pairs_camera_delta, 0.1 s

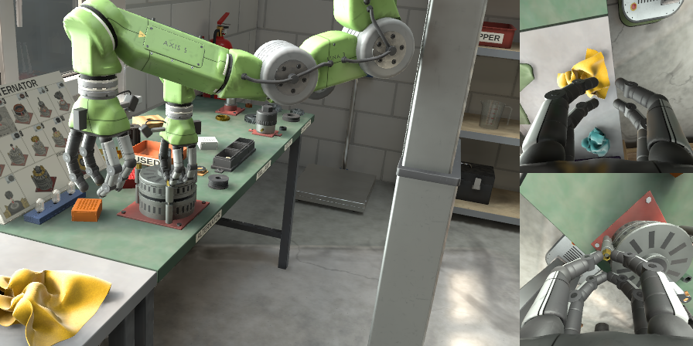R -191 12 1325, -7 93 36, -53 -34 78, 8, tips 18 -11 146, 18 13 146, -18 6 146, -18 -5 146. L -263 17 946, -7 93 35, 88 23 -42, 23, tips 18 20 147, 18 -20 147, -18 -19 147, -18 19 147. Base. Camera 614, 8 -93 -36

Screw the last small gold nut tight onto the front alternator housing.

R: position x=+1 y=+1 z=-4 rotation rx=-1.5 ry=+13.3 rz=+5.6 grip=-8 thumb thumb_x=+0 thumb_y=+12 thumb_z=-5 index index_x=+0 index_y=-18 index_z=-8 middle middle_x=+0 middle_y=-19 middle_z=-10 ring ring_x=+0 ring_y=+19 ring_z=-10 | L: position x=+0 y=+0 z=+0 rotation rx=-0.1 ry=+0.0 rz=+0.0 grip=+1 thumb thumb_x=+0 thumb_y=+0 thumb_z=+0 index index_x=+0 index_y=+0 index_z=+0 middle middle_x=+0 middle_y=+0 middle_z=+0 ring ring_x=+0 ring_y=+0 ring_z=+0 | base forward=+0 left=+0 turn_left=+0.0
